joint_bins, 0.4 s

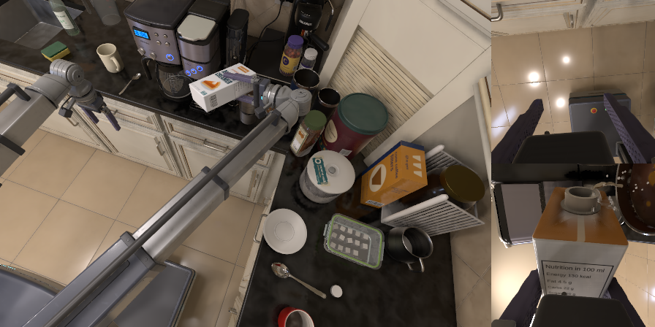R joints 23 179 213 77 -103 6, 819 -246 1165, 15 96 -22, -18 -19 -96, 57. L joints 0 70 116 0 -90 0, 637 171 981, 0 0 -100, 0 -100 0, 80. Torso joints 730. Camera 286 -441 1725, 45 8 -89, 32 -95 7

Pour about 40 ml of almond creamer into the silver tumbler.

128 128 128 128 128 128 174 128 128 128 128 128 128 255 128
